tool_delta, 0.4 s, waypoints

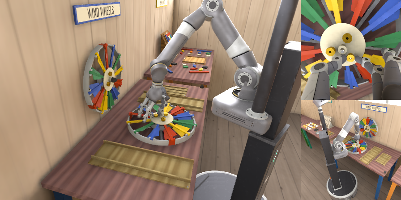R 46 638 1075, -2 100 -1, -84 -2 -54, 23, tips 0 -25 175, 30 96 176, 0 22 177, -30 94 176. Base. Camera 1520, 1 46 89, 100 -2 0

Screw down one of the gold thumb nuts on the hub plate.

R501501501500500501505t500497500i500500500m500502500r500500500 B500500500
